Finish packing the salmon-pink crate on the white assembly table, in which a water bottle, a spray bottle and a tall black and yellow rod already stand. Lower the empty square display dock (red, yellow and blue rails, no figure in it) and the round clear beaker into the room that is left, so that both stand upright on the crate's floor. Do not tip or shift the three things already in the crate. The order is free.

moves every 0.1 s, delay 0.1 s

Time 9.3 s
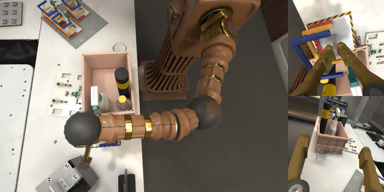C573 R483619415490512401400496509100e534575522 L476631258499600501400499493006e553592270

L504432505500499499500
L505435511e469458537
L505438520e473456540
L506445533499499500500e482458537
L508455546e488464532
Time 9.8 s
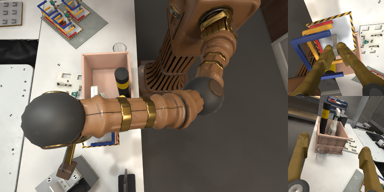C573 R483619415490512401400496509100e534575522 L476602261500600501400501492006e547576278

L509470557499499500500e495468526
L509483562500499500500e497472523
L509492566e494478521
L508497567501499500500
L508499568
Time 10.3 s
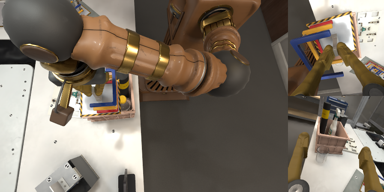C573 R483619415491512401400496509100e534575522 L477589284500600499400500491006e552561285

L508499568501499500500
L508501568501499499500
L508504568
L507515564501499499500
L506528558
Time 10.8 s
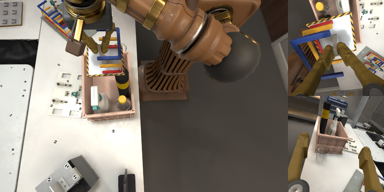C573 R483619415490512401400496509100e534575522 L479589314500600499401500489006e552555291

L505542547501499500500
L505554533
L504562519
L503566508
L502565503e474526497
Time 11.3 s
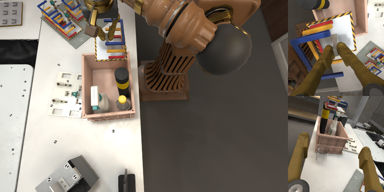C573 R483619415490512401400496509100e534575522 L479607333500600499401500488006e548556293

L502562501
L502553500
L502539500
L502524500
hold
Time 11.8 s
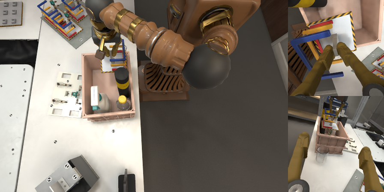C573 R483619415490512401400496509100e534575522 L479634333500600500401500488006e543565289

L502503500
hold
hold
hold
Le488498512
Le490487520
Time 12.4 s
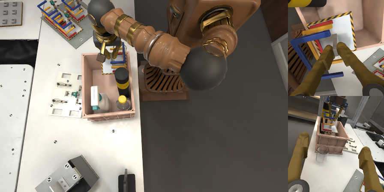C573 R483619415490512401400496509100e534575522 L479636333500600500401500488006e543565288

Le493477528
Le494473534
L502498500e493473538
Le492475540
Le491478541
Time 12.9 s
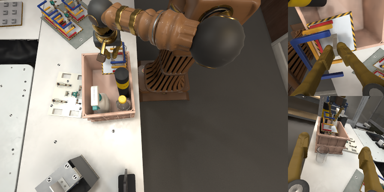C573 R483619415490512401400496509100e534575522 L479636334500600500401500488006e545554297

Le489487534
hold
hold
hold
hold
hold
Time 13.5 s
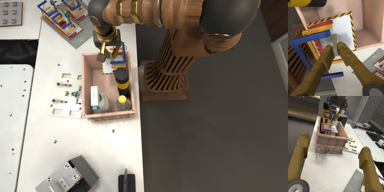C573 R483619415490512401400496509100e534575522 L479636334500600500401500488006e547546307

L502504499500500499500
L502510498500500498500
L501518498
L501523498500501498500
L502530499
L502536500
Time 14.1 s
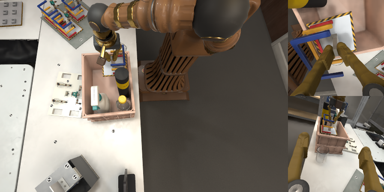C573 R483619415490512401400496509100e534575522 L479642333503600500401503489006e542549307

L502541500
L502543500
L502543499
L502542500
L502540500
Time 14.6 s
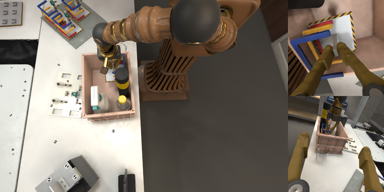C573 R483619415490512401400496509100e534575522 L479659333503600500401503489006e535554308

L502537500
L502531500
L502524500
L502517500
L502512500
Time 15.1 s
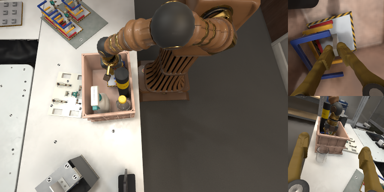C573 R483619415490512401400496509100e534575522 L479675333503600500401503489006e526562311

L502507500
hold
hold
L502500500500500500517
hold
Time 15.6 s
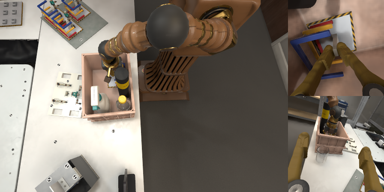C573 R483619415490512401400496509100e534575522 L479679333503600501401503489006e525564311

hold
hold
L501498500
L501489500
L501477500
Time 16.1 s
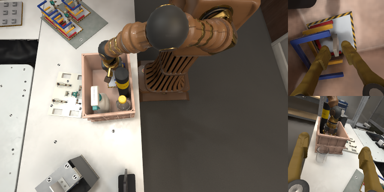C573 R483619415490512401400496509100e534575522 L479679333503600501401503489024e525564311

L502461500
L503448500
L502441500
L502441500
L502451500
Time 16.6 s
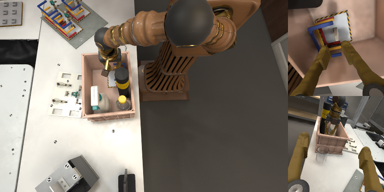C573 R483619415491512401400496509100e534575522 L479660333503600501401503489024e533556308

L502464500
L502479500
hold
hold
hold
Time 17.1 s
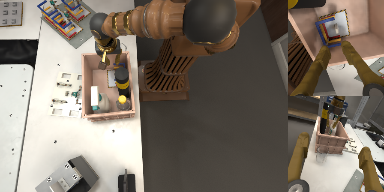C573 R483619415490512401400496509100e534575522 L479647333503600501401503489024e541550307

hold
hold
L504495509499503501511
L505490519499507501530
L508483531498513501500
L509480538497517501534
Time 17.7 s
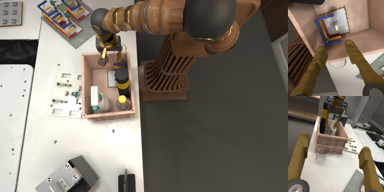C573 R483619415490512401400496509100e534575522 L480646337502600500400502494046e541550308

L510479541497520502500
L510482542497521502524
L510489543497522502500
L509500543497522502517
L508518538498521502500
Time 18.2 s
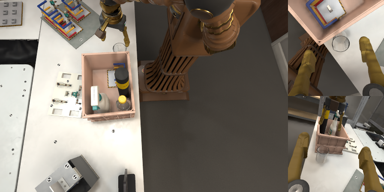C573 R483619415490512401400496509100e534575522 L483639355499600494403500525092e540545318

L507535530498519502500
L505549518499512501500
L503554509e463528525
L502547503
L502535501
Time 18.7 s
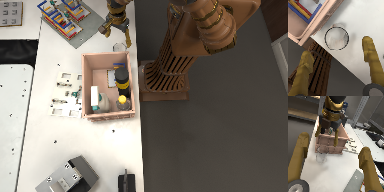C573 R483619415490512401400496509100e534575522 L484658365496600492410500544098e529550331

L502519500
L502508500
hold
hold
L502499500
L502501500500501500500
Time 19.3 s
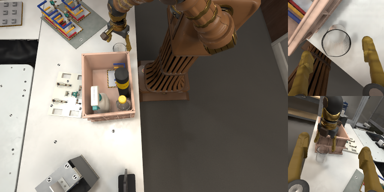C573 R483619415490512401400496509100e534575522 L484663366496600492410500544098e527552333

L502507500
L502515500
L501525501
L501530501
L501528501500501501500
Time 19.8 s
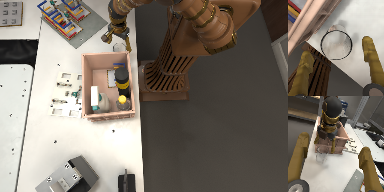C573 R483619415490512401400496509100e534575522 L484668365496600492411500545098e524554335

L502522500
L502513500
hold
hold
L502499500
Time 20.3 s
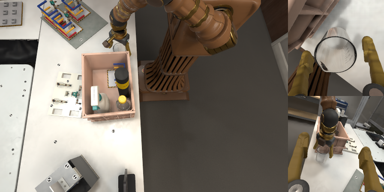C573 R483619415490512401400496509100e534575522 L484677366496600492411500545098e520559339

hold
L502499500500500500460
L502499500500500500460
L502499501500500500460
L502499501500500500460
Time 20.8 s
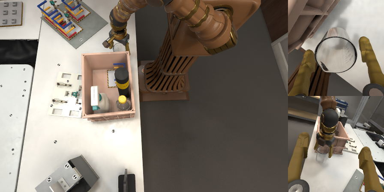C573 R483619415490512401400496509100e534575522 L484677365496600492411500545079e520559338

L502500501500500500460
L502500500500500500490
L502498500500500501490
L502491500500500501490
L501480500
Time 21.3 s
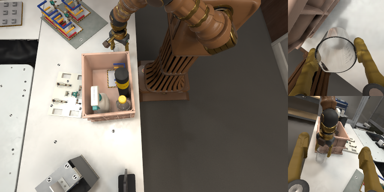C573 R483619415490512401400496509100e534575522 L484677365496600492411500545070e520559338

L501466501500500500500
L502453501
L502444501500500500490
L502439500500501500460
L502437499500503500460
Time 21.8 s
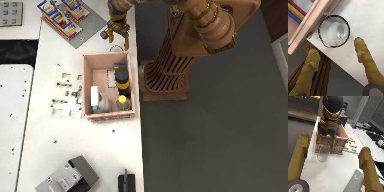C573 R483619415491512401400496509100e534575522 L484659366495600492411499545071e527551332

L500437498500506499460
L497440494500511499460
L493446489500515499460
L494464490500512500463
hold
